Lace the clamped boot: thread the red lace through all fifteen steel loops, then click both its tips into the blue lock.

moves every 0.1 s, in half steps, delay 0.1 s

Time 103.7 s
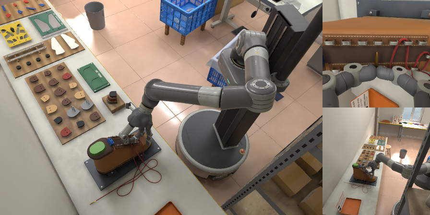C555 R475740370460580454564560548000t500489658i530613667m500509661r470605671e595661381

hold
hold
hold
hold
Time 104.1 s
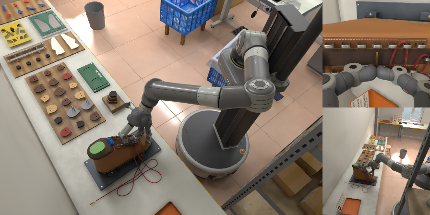C555 R474741370460579454564560548000t500489658i530613667m500509660r470605671e595661381

hold
R494508502
R489510502503500501500
R487510506
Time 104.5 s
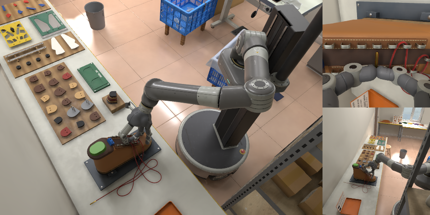C555 R474741370460579454564560548000t500489658i530613667m500509660r470605671e595661381

R489502509501500502500
R492500513499498503500
R492502513499496503500
R492502513502494503500
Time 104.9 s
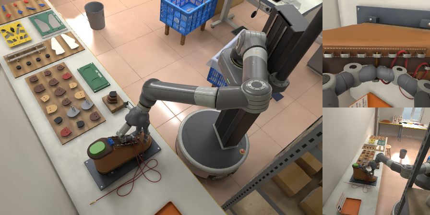C555 R472742372460580455563560549000t500489658i530613667m500509660r470605671e592663381

R492502513506496506500
R494502509514504510500e526536488
R496502505516510513500
R499500503511508509500
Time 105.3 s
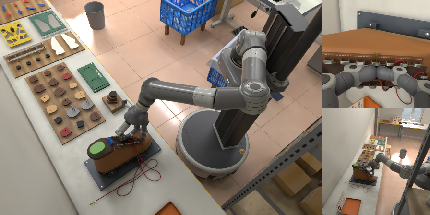C555 R470743375457580459560560554000t500489658i530613667m500509660r470605671e593666380

hold
R497502502
hold
hold
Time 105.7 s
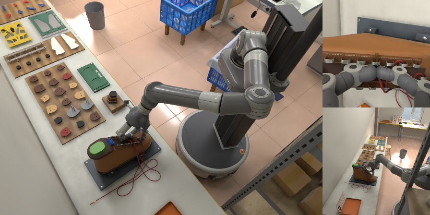C555 R470743375453580464559559555000t500489658i530613667m500509660r470605670e597669379

Ri500501499m500495498r500499501
Rt500499499i500505496m500499499r500503498
Rt500496499m500504499r500510494
Rt500494500i500506495m500506500r500515491
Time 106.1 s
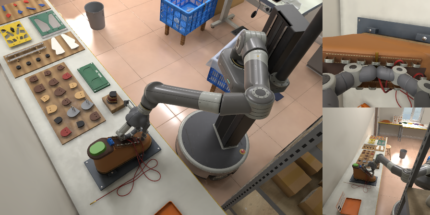C555 R470743375453580464559559555000t500489658i530613667m500508660r470605671e597669379

Rt500494500i500505496m500507500r500515489
Rt500495501i500505496m500506501r500511491
Rt500496501
Ri500505496m500504501r500505496
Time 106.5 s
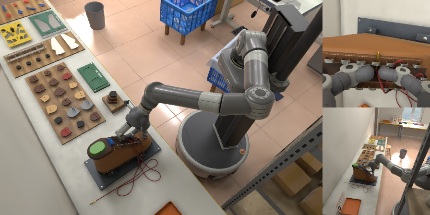C555 R470743375452580464559560555007t500484657i530616664m500514659r470620661e597670379

Ri500505496m500503501r500505496
Ri500505496
R501496504i500504496r500501499
R506490508t500503499i500501499m500497499r500499501
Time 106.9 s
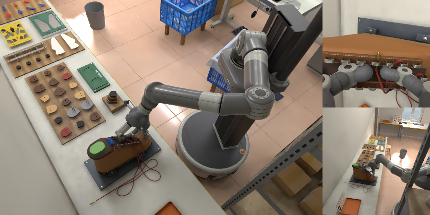C555 R470743375452580464559560554011t500482658i530622660m500516660r470624658e598670379

R505486516496500498500i500496503m500496498r500496503
R498488523490500492500i500492506r500494505
R492494527487502487500t500500501i500502498m500500501r500503497
R485498529486502486500t500499501
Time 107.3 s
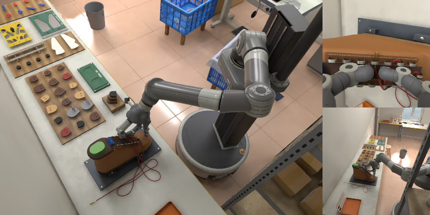C555 R470741378454580462560560552006t500484657i530619661m500513658r470620661e595666380

R488498522487500487500
R493500512t500499500
hold
R502500499
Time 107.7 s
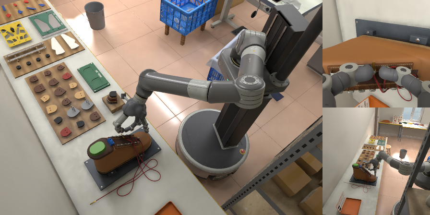C555 R468740382460580455566559547007t500484658i530624658m500514660r470624657e586660383

hold
R497502499
R492508496498500501500
R490512492
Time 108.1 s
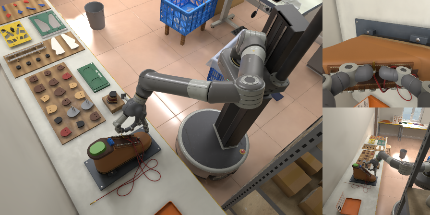C555 R468740382460580455566559547008t500483658i530624657m500514660r470625657e586660383

R491512494
R494508494
R494506494
R495504496
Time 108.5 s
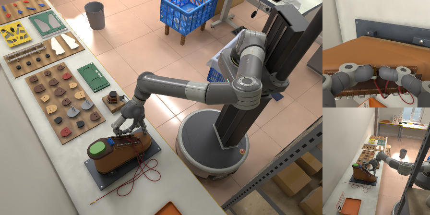C555 R466743381460580455566559547008t500483658i530624657m500514660r470625657e584662383

hold
hold
Rt500505500m500495500
hold
Rm500495500
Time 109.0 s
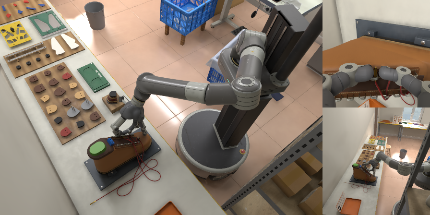C555 R465743380460579454565560547006t500484658i530624657m500513660r470625657e584662383

Rt500504500m500495500
hold
Rt500499500m500498499r500499501
Rt500500499i500494505m500497498r500493506
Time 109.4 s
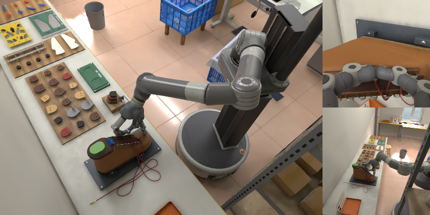C555 R465743380460580455565560546000t500488658i530624657m500509661r470625657e584662383

R500502500i500493506m500497497
R499500503502500499500t500503499i500492506m500496498r500492506
R496496508504500495500i500492506r500492506
R490492514507500496500i500492506r500492506
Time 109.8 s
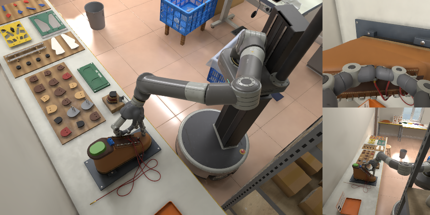C555 R465744380460580455566559547000t500488657i530619662m500508660r470619662e584662384

R487492520511502498500i500493505r500492505
R485494524514504500500i500493505r500493504e502516496
R483496525517504503500e507526493
R486498519513504506500
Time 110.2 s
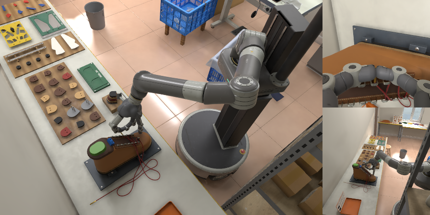C555 R463742385461584462568554550000t500488658i530609669m500508660r470608669e582663384

R492498510
hold
hold
Rr500499501
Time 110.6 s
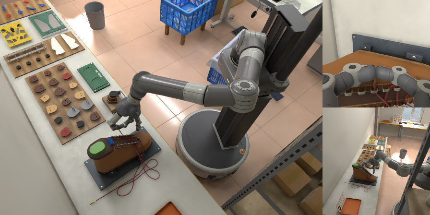C555 R461742387458585467567553552000t500488658i530606671m500508660r470606670e583666383

hold
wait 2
R509502518494516492500t500503498i500499500r500498501
R520506534489532483500i500498501m500495497r500497502
R533512543486546478500i500497501r500496502
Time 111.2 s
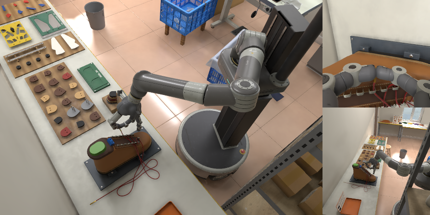C555 R462742390459586469573551545000t500488658i530605671m500508660r470605671e583665383

R545518542482556473500i500496502
R558524534481562472500i500496502r500497501e525472498
R564526528484566472500e534478494
R568528523485566474500e534474497
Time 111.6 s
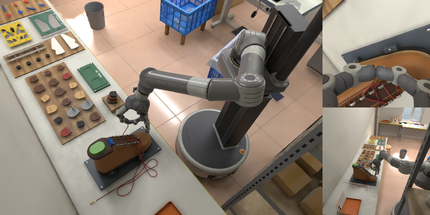C555 R471746398463589472591540508000t500488658i530602673m500508660r470601673e586658384

R568530523485566474500e529470500
R568530523484566472500e521470503
R565528519484564472500e513472506
R550524503485564474500e511474505
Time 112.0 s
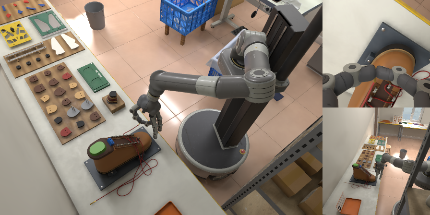C555 R488753403470593479586516451000t500488658i530601673m500508660r470600673e593651384

R532518484489564476500e509476506
R511510459490560478500e503486505
R498504442492556481500e499496503
R491504443493550483500e496502501
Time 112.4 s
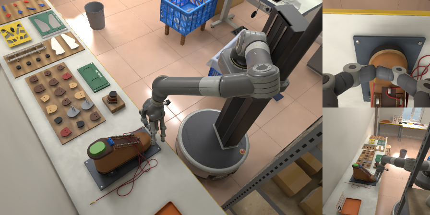C555 R494757398477596483555498416000t500488658i530601673m500508660r470600673e594647385

R494510451495544484500
R501518473496528491500
R508522490
R513520501
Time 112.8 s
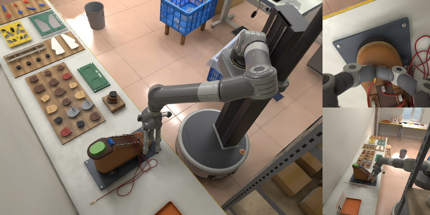C555 R494760389482597486530491405000t500488658i530601673m500508660r470600673e593648385

R511512502
R508506502500500500500
R503502501
hold
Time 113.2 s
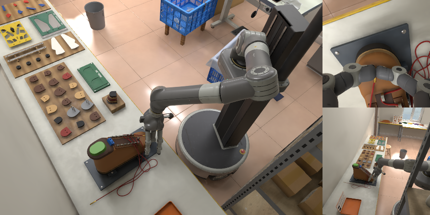C555 R496762390482597485530491405000t500488658i530601673m500508660r470600673e594649384

hold
Rm500497498
Rt500501499m500499499
Rt500499500m500501500
Rt500497500m500502500
Rt500496500m500504500
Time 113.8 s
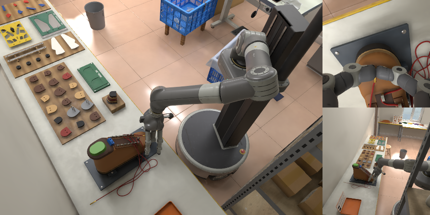C555 R496763390482597485530491405000t500489658i530601673m500508660r470600673e594649384

Ri500510494m500505500r500510494
Ri500515490r500514491
Ri500516489m500502500r500515491
Ri500512491r500511493
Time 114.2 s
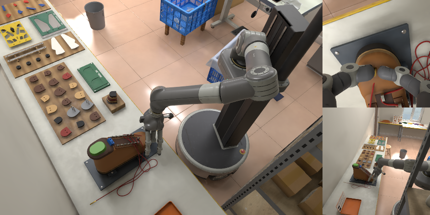C555 R496762390482597485530491405005t500485658i530608669m500513660r470608669e594649384

Ri500508494r500508494
Ri500505496r500508494
R492498498i500504497
R482496495i500503498r500504497
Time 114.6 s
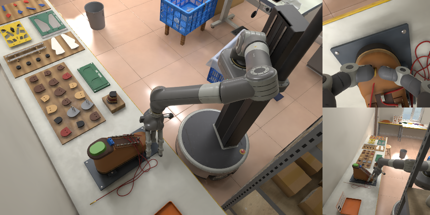C555 R496762390482597485530491405006t500485658i530621660m500513660r470621660e594649384

R480494494i500503498
R481494496
R480494494
R481496496
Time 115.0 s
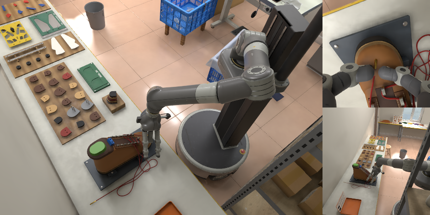C555 R492761388482597485530491405006t500485658i530625657m500513660r470625657e591649385

R486500497
R494504499
hold
hold
